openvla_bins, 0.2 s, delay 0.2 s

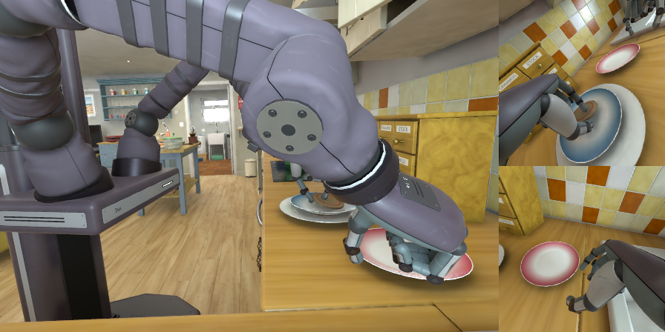R 176 115 320, 13 79 60, 98 -1 -21, 38, tips 15 5 139, 15 80 141, 7 35 80, -9 33 70, -22 32 63. L 170 74 637, 31 95 0, -80 26 54, 8, tips 15 -25 140, 16 -57 140, 7 -38 65, -9 -36 57, -23 -35 52. Camera 231, -4 -98 -17

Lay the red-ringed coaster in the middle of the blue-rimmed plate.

128 128 128 128 128 128 85 128 128 128 128 128 128 128 128 128 128 128 128 128 128 128 127 127 128 132 127 136 77 128 135 128 128 122 128 128 128 131 128 129 132 129 129 131
